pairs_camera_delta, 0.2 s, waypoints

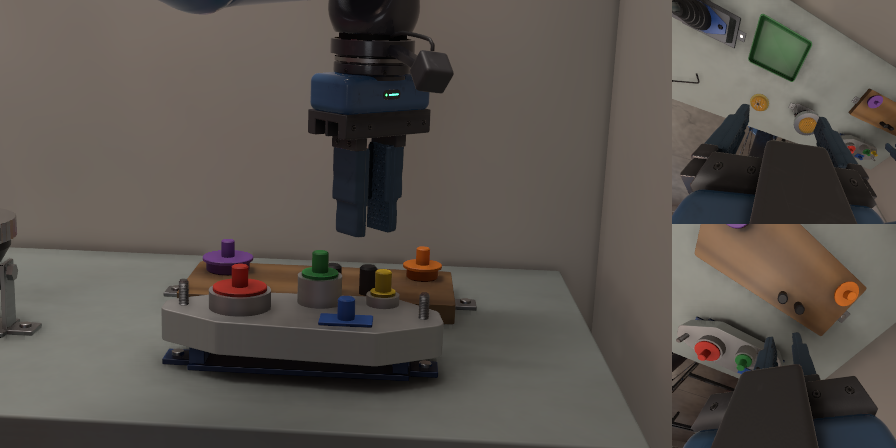R 26 -5 891, -3 98 22, 76 -12 63, 25. L -424 -202 914, -3 97 23, 98 -2 18, 94. Camera 293, 3 -97 -23

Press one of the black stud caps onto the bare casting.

R: position x=+3 y=+16 z=+45 rotation rx=+0.5 ry=-8.3 rz=-1.8 | L: position x=+0 y=+0 z=+0
